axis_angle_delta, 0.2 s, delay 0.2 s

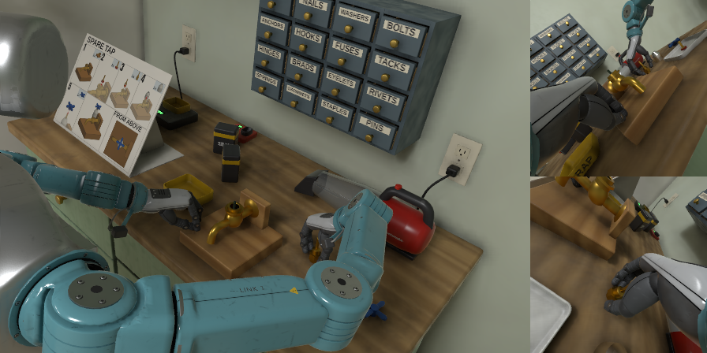R 614 -230 23, 0 0 -100, 40 92 0, 32, tips 15 23 124, 24 70 126, 7 71 125. L 461 8 50, 42 -25 -88, -75 45 -48, 0, tips 14 -47 122, 20 -53 126, 4 -49 125. Base. Camera -94 -546 713, 69 47 -55, 61 -78 11

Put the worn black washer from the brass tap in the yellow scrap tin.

right position: 0.0 0.0 2.2; rotation: 0.10 0.97 0.23 0.1; gripper: 3.3; thumb: 0.0 0.0 0.0; index: 0.0 0.0 0.0; middle: 0.0 0.1 0.0
left position: 0.3 -0.2 2.9; rotation: 0.39 0.92 0.00 1.6; thumb: 0.3 -1.1 -0.4; index: 0.1 1.5 -0.6; middle: 0.1 0.5 -0.2
base: 0.0 0.0 0.0
